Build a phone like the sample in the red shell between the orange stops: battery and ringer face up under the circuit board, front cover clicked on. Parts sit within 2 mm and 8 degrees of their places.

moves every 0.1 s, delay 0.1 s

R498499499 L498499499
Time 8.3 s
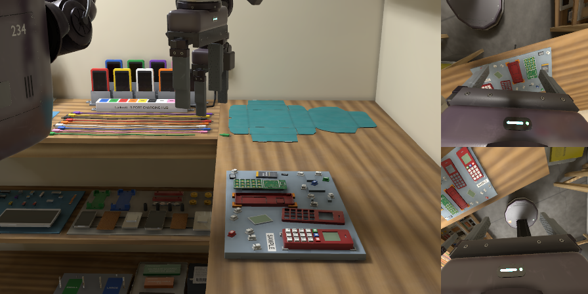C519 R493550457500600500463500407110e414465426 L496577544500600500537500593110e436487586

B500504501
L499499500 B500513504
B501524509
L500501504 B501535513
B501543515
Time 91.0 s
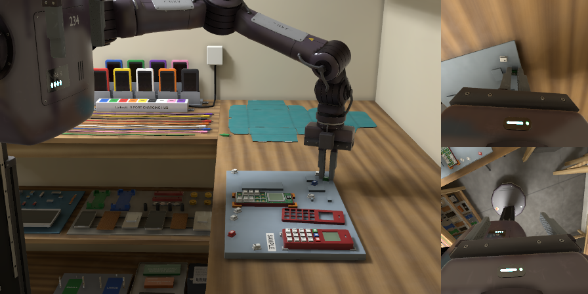C519 R445535473500600500471500404110e397473410 L565627569499600500593500464012e500529593

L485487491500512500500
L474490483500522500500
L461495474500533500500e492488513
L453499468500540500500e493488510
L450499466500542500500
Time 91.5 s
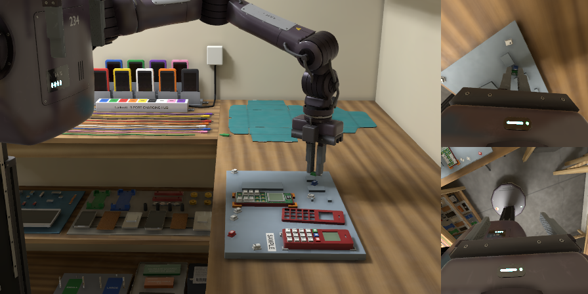C519 R445535473500600500471500404110e397473410 L554622562500600500576500435012e496524599

L451499466500542501500
L453500468500541501500
L461501473500534500500
L472502482500523500500
L484503490500513501500
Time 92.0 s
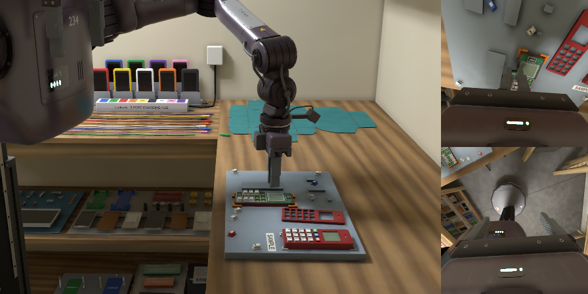C519 R445535473500600500471500404110e397473410 L529622545501600500509500400012e494520602

L494505496
L498505499
hold
hold
L499499500
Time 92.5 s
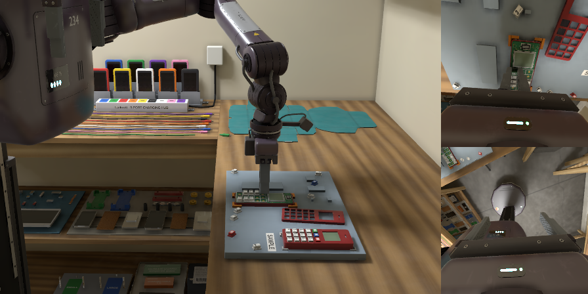C519 R445535473500600500471500404110e397473410 L525624542500600500498500400012e495521600

hold
L500500500
L500502500
L499502500500500500505
hold
hold
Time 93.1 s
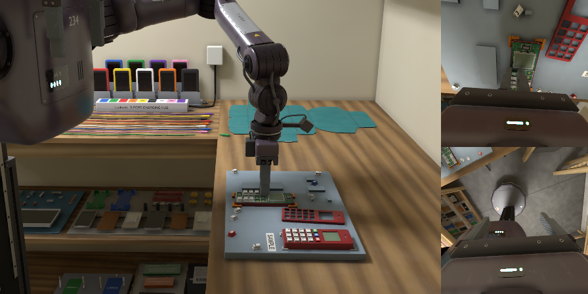C519 R445535473500600500471500404110e397473410 L525625542500600500498500400012e495521600

hold
hold
hold
L499497500
L499492500
L503491500500496500500
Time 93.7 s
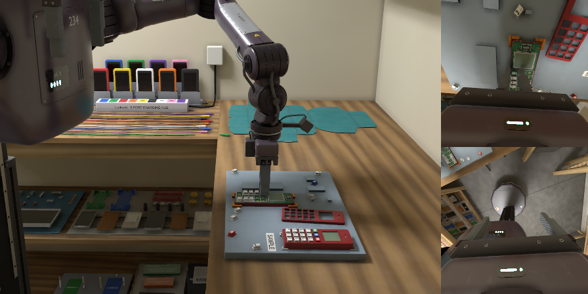C519 R445535473500600500471500404110e397473410 L525625542500600500498500400017e495521600

L511493500500488499500e502496495
L523496501500477499500
L536498501500465500500
L542500502500459500500
L542500502500458500500
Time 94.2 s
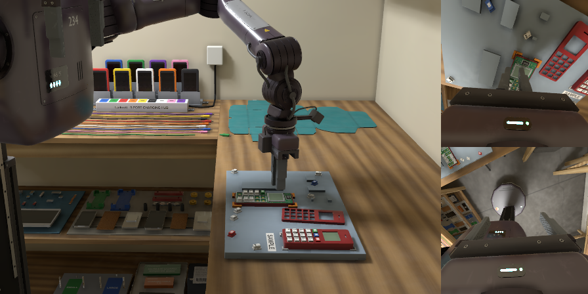C519 R445535473500600500471500404110e397473410 L535622543500600500532500405017e497521597

L535499502500465500500
L523498501500476499500
L512498500500487499500
L504499500500495499500
hold
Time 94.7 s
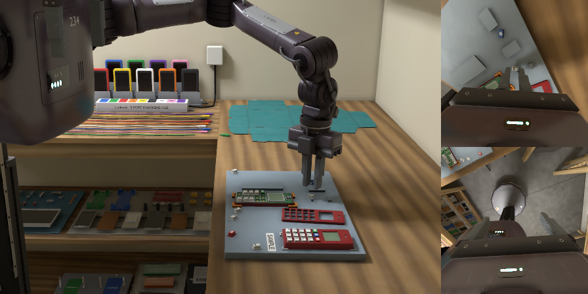C519 R445535473500600500471500404110e397473410 L552622543500600500578500437017e501525589

hold
hold
L499506500500500500500
L498513500e503505493
L498512500e502502495
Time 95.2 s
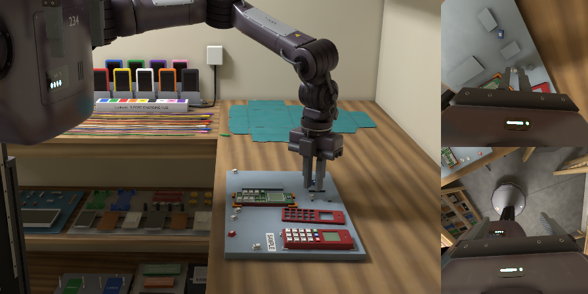C519 R445535473500600500471500404110e397473410 L552624543500600500579500438017e501526589

L499508500500500500492e502503495
hold
hold
hold
hold
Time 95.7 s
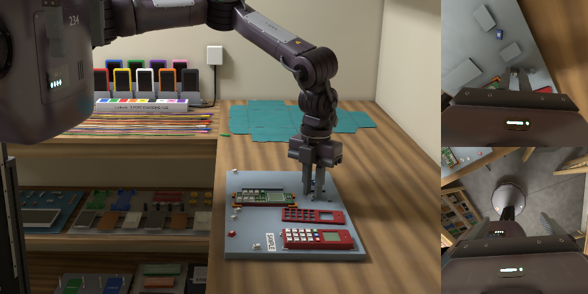C519 R445535473500600500471500404110e397472410 L552627543500600500579500438013e501527588

hold
L499498500
L499493500
L497487499500501500500
L490486497500508500500
L480488493500517500500
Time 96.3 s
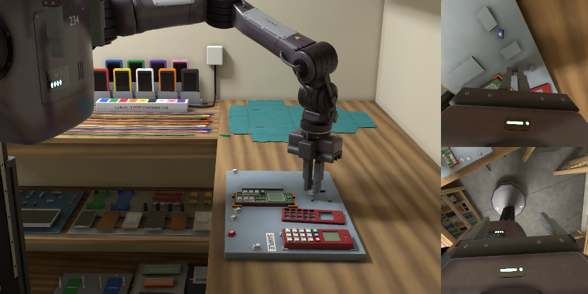C519 R445535473500600500471500404110e397472410 L552624543500600500577500436012e501526589

L465493489500529500500
L454498485500539500500
L451500484500542500500
L454499484500540500500e497492504
L465501488500530500500e499493499
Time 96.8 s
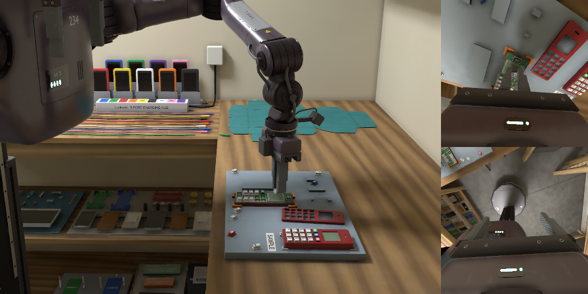C519 R445535473500600500471500404110e397473410 L530622536500600500523500403012e498522595

L478503493500519501500
L489505497500509501500
L497506499
hold
hold
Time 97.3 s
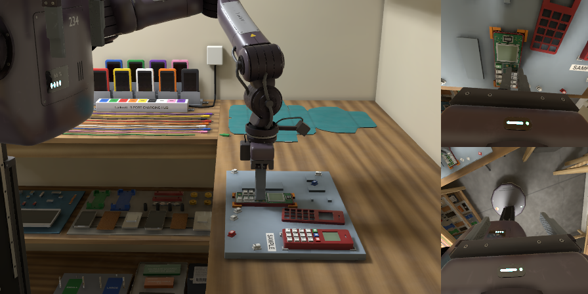C519 R445535473500600500471500404110e397473410 L522624533500600500498500400012e498520594

L499499500
hold
L499500500
L499501500
L499502500500500500510
L499502500500500500505
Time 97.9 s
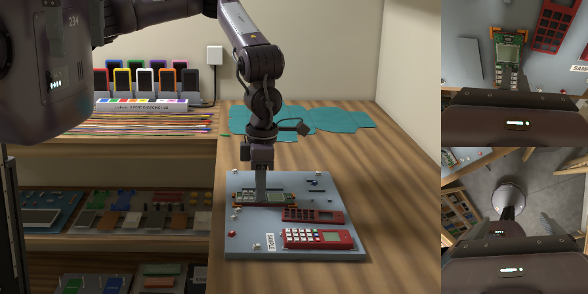C519 R445535473500600500471500404110e397473410 L522624533500600500498500400012e498521594

hold
hold
hold
hold
L499498500
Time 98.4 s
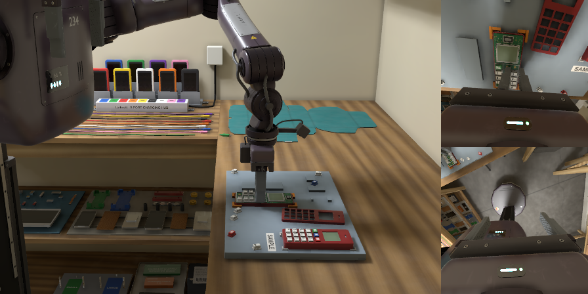C519 R445535473500600500471500404110e397473410 L522625533500600500498500400017e498521594

L499494500
L500490501500500500497
L505492507500501500500
L513495516500503500500
L524497528500505500500
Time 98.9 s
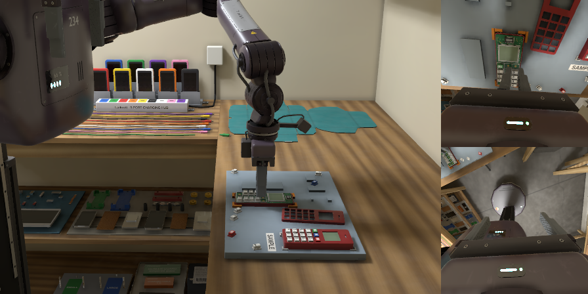C519 R445535473500600500471500404110e397473410 L523622535500600500497500400014e497520596

L532499537500507500500
L536500542500508500500
L537499543500508499500
L536499543500508499500
L536499542500508499500e501509501
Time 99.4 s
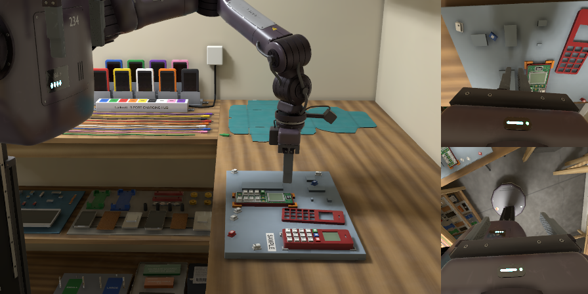C519 R445535473500600500471500404110e397473410 L541622555500600500484500401014e494520602

L535499540500508500500e504512497
L532499537500507500500
L524499528501505499500
L514499516501503499500
L505499507
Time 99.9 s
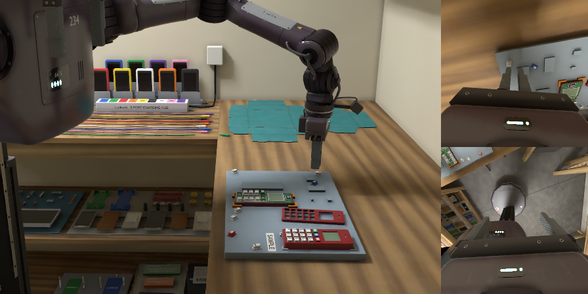C519 R445535473500600500471500404110e397473410 L559622574500600499472499404014e495524600

L500498501500501500500
hold
hold
hold
hold
hold
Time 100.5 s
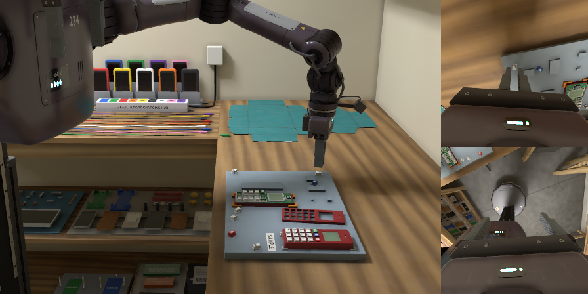C519 R445535473500600500471500404110e397473410 L562622577500600500470500405014e496524600

hold
L498499499
hold
L499499499
hold
L499503499
L498509500
L498511500
L499509500e502511499
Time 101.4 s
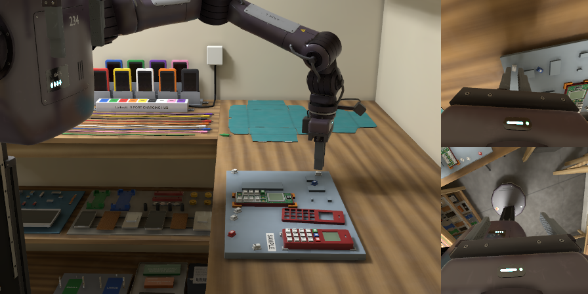C519 R445535473500600500471500404110e397473410 L561624577500600500470500405014e496525599

L499505499500500500493
hold
L499499499
hold
hold
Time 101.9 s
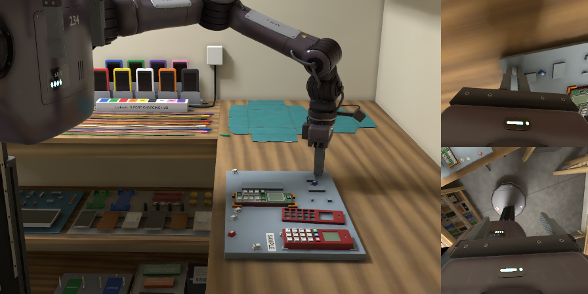C519 R445535473500600500471500404110e397472410 L562627577499600500470500405012e496528599

hold
L498495499500500499497
L498489499
L494485497500495500500
L487486491500487500500
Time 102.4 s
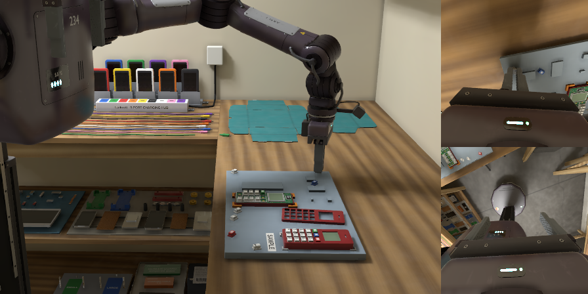C519 R445535473500600500471500404110e397472410 L561624577500600500471500404008e496527600

L475491483500475500500
L462496474500462500500
L456498469500454500500
L455499468500452501500
L455500468500453501500e495504507
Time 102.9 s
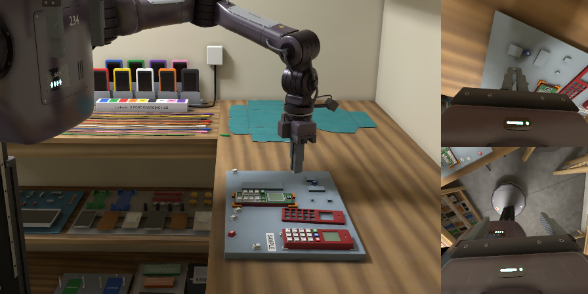C519 R445535473500600500471500404110e397473410 L543621565501600500534500406008e490528609

L455500468500453500500e497502504
L455499469500452500500
L455499469500453501500
L458499471500455501500
L467501477500465501500e507499491
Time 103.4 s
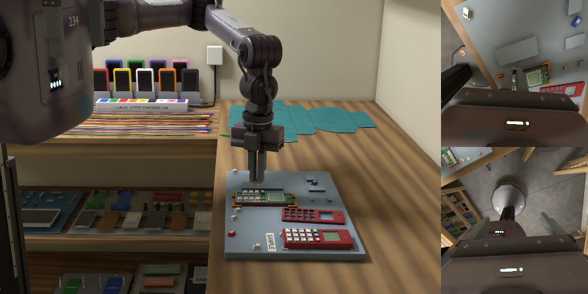C519 R445535473500600500471500404110e397473410 L519621548500600500595500468008e488530611

L479503485500477500500e506495493
L489504493500488500500e504496495
L496505498
hold
hold
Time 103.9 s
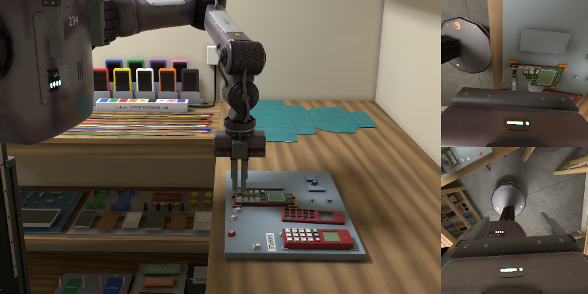C519 R445535473500600500471500404110e397472410 L511623542500600500600500498008e491530608

hold
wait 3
L500500500
hold
hold
hold
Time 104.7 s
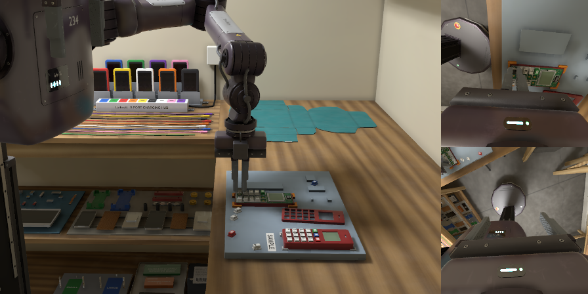C519 R445535473500600500471500404110e397473410 L511624542500600500600500497008e491530608

L499500500
L499501500500500500505
hold
hold
hold
hold
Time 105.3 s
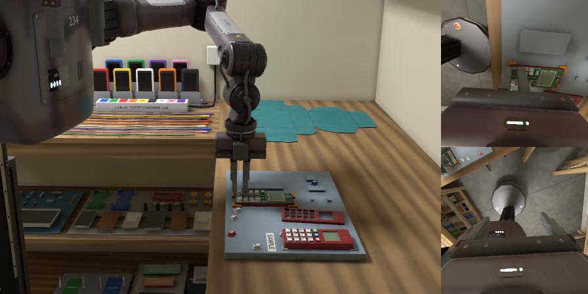C519 R445535473500600500471500404110e397473410 L511624543500600500600500497013e491530608

hold
L499498500
L499495500
L499492499500501500506
L498494493500508500500
L497497486500517500500
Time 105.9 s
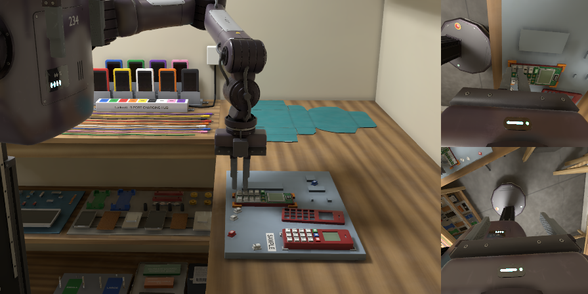C519 R445535473500600500471500404110e397473410 L511622542500600500600500495013e491529608

L497499476500531500500
L497500468500542500500
L496499464500547500500e518493467
L495499463500549500500e517491464
L495499464500549500500e514494464
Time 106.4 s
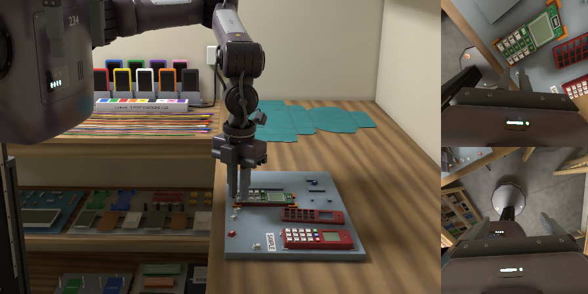C519 R445535473500600500471500404110e397472410 L510622526500600500572500431019e498528596

L496499464499548500500e511493464
L496499464499548500500e510493464
L496498464500548499500
L495500465500547500500
L496500468500543500500
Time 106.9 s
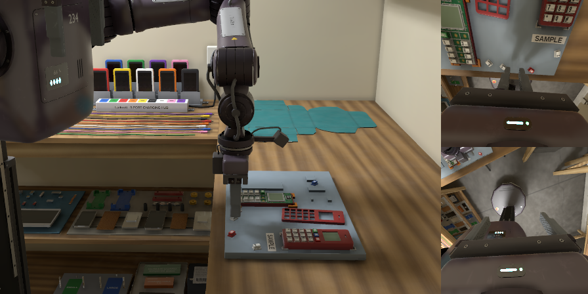C519 R445535473500600500471500404110e397472410 L508622506500600501487501401019e504523575

L498499476499532500500
L498499486499520500500
L498499495499510500500
hold
hold
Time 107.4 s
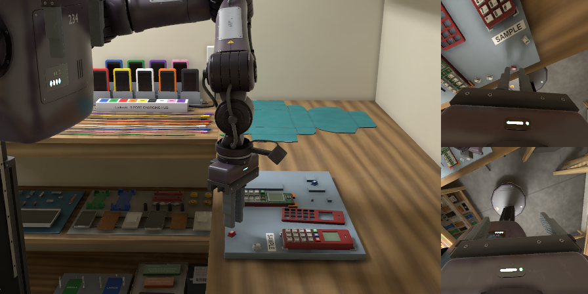C519 R445535472500600500471500404110e397472410 L507622496500600500446500416019e505522564

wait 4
L499500501
hold
hold
hold
L499507501
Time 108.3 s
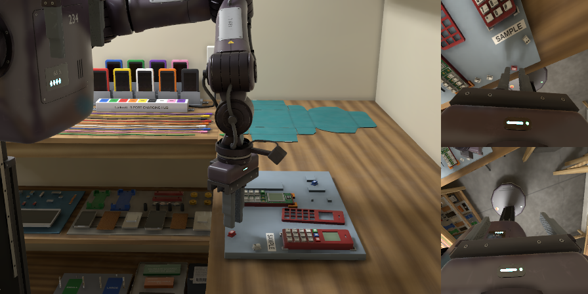C519 R445535473500600500471500404110e397472410 L507622497499600500446499416019e505522564

L499514501500501499500
L500512501
L500507500500500500491
L499504500
hold
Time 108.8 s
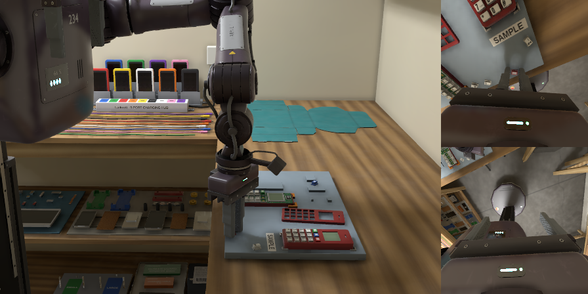C519 R445535473500600500471500404110e397472410 L507627497500600500445500416019e505525563

hold
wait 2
L499498501500500500497
L499492501e499493500
L500486502
L503486508500497500500
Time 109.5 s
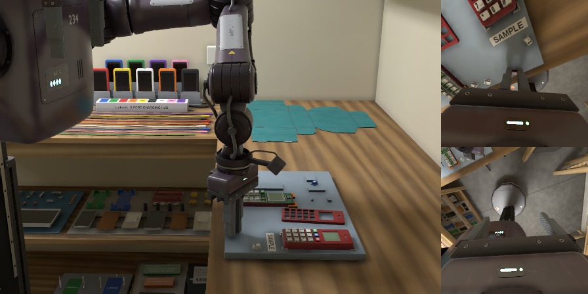C519 R445535473500600500472500404110e397472410 L507626497500600500445500416012e505524563

L507489517500493500500
L514494530500487500500
L519498541500482500500
L521500546500481500500
L521500546500481500500
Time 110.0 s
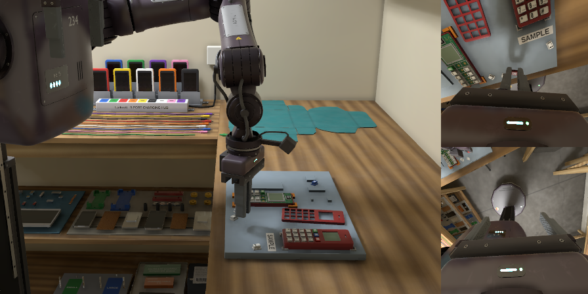C519 R445535472500600500471500404110e397473410 L513621509500600500462500407012e504522576

L520500544500481500500e490500532
L518500540501483500500
L514501529501487500500
L509502518500492500500
L503505509500496500500
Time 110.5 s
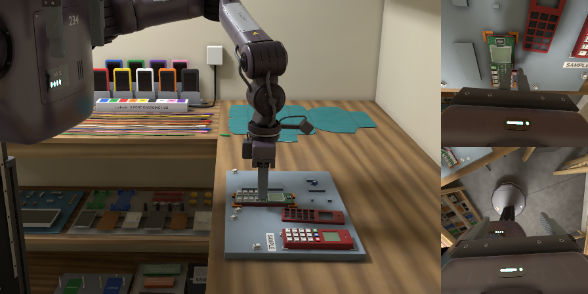C519 R445535473500600500471500404110e397472410 L524622531500600500494500400012e499522593

L500506502
hold
hold
hold
hold
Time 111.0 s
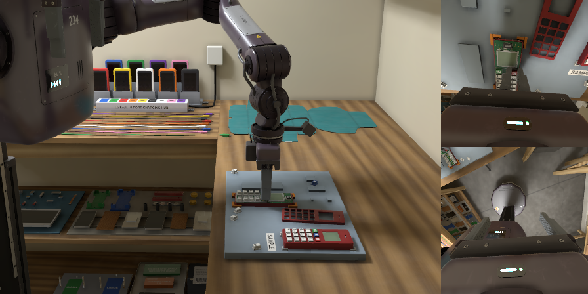C519 R445535473500600500471500404110e397472410 L525624533499600500498500400012e498524595

hold
L499501500
L498503500500500499505
hold
L499500500500500500500
hold
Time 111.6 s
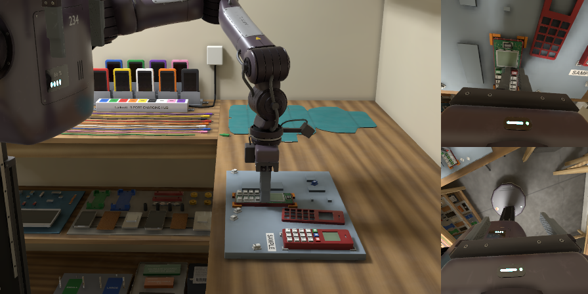C519 R445535473500600500471500404110e397472410 L525625533500600500498500400017e498524595

L499498500
L499494500
L498491499500499500497
L494492495500492500500
L488495489500484500500
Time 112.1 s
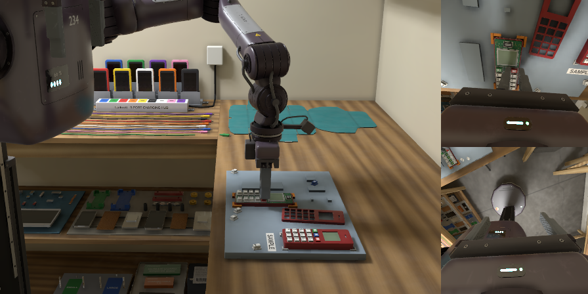C519 R445535473500600500471500404110e397472410 L524623533500600500500500400017e498523595

L480497479500472500500
L474499472500461500500e508505482
L472499470500458500500e509504478
L473499472500460500500e508498476
L479500479500470500500e506496480
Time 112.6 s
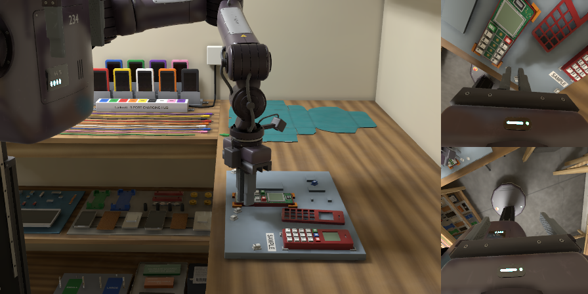C519 R445535473500600500471500404110e397472410 L512622520500600500559500420014e501525589

L487499488500481500500
L493499494500491500500
L497500499500497500500
hold
hold
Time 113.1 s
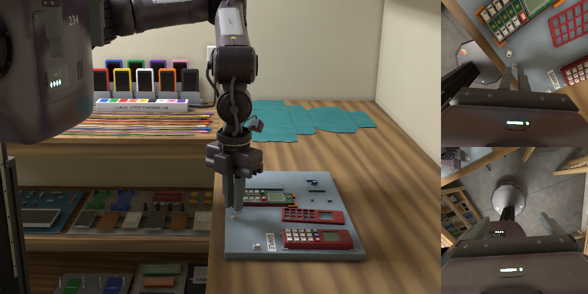C519 R445535473500600500471500404110e397472410 L507622515500600500578500437014e503525583

L500506500
L500513500
L499512500
L499508500500500500493
hold
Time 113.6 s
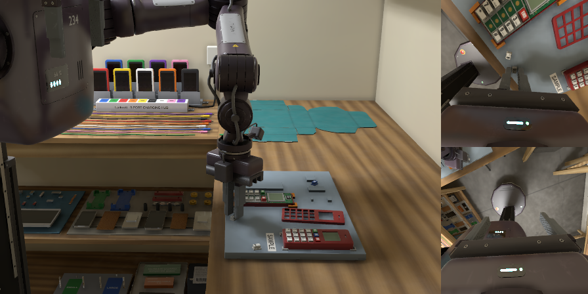C519 R445535473500600500471500404110e397472410 L507626515500600500578500437014e503527582

hold
hold
L499498501
L499493501
L500487501500500500497
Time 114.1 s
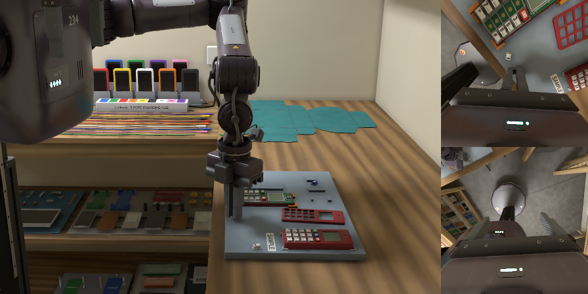C519 R445535473500600500471500404110e397472410 L507626515500600500578500437008e503527582

L502486507500495500500
L505489515500488500500
L510494526500479500500
L514498534500472500500
L515500537500470500500e487501530
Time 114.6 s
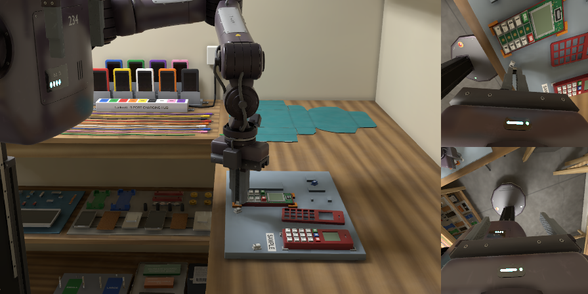C519 R445535473500600500471500404110e397472410 L510621521500600500588500452008e501525589

L514500535500471500500e487500526
L510501526500478500500
L506503517501487500500
L503505507501494500500
L500505501
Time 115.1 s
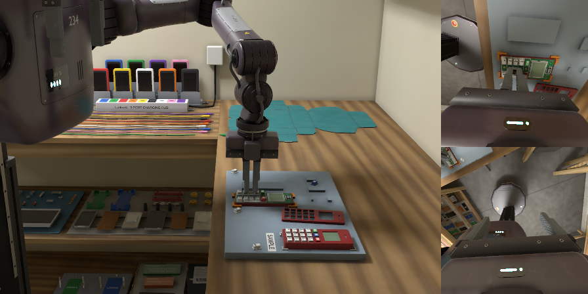C519 R445535473500600500471500404110e397472410 L518622538500600500600500497008e495527602

L499503500
L499501500
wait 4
L499499499
hold
hold
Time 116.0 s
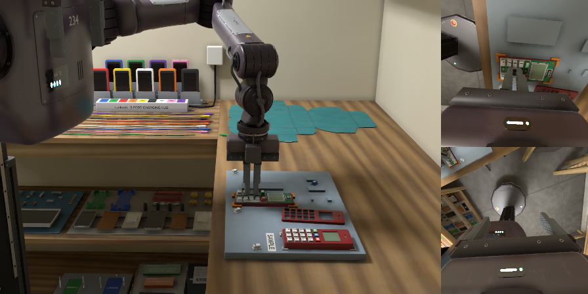C519 R445535473500600500471500404110e397472410 L518624538500600500600501497008e495527602

hold
L499501499
L499502499500500499505
hold
hold
hold
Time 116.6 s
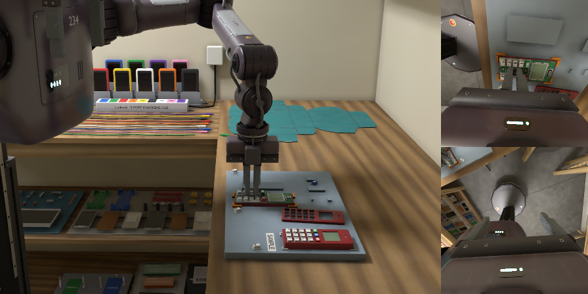C519 R445535473500600500471500404110e397472410 L518625538500600500600500497010e495528602

hold
L499495500
L501490501
L507492505500504500500
L516496510500510500503
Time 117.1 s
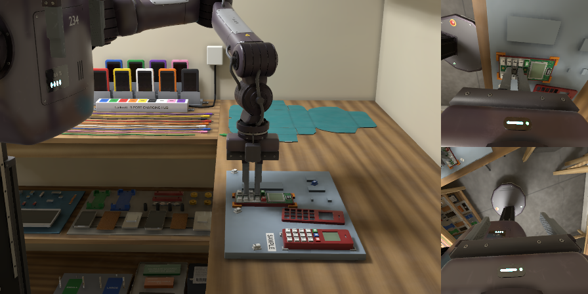C519 R445535473500600500471500404110e397472410 L518623538500600500600500498013e495527602

L529498519500516500500
L540499525500522500500
L545499528500524500500
L545499528500525500496e504495493
L543499527500524500500e506494489
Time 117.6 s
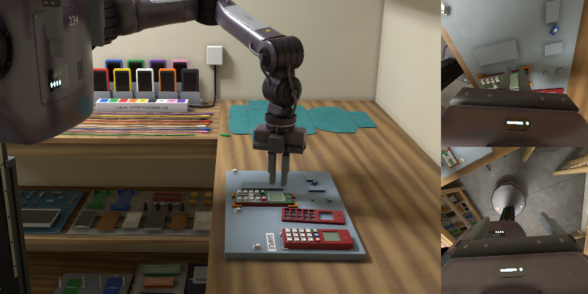C519 R445535473500600500471500404110e397472410 L536622549500600500594500465016e494526603

L540498525500522499500e508495485
L530499519500517499500
L518499512500511499500
L507499505500506499500
hold
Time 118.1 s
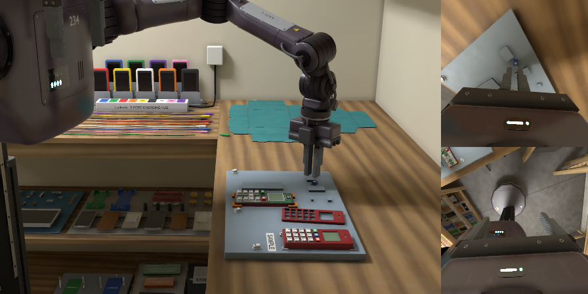C519 R445535473500600500471500404110e397472410 L555622561500600500576500434012e497524597

hold
hold
L499506500501499500500
L499513500
L498512500
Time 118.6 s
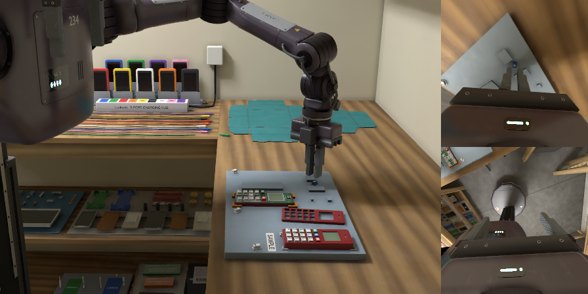C519 R445535473500600500471500404110e397473410 L556623561500600500575500433012e497524597

L498507500500500500496
L499503499
L499500499
hold
hold
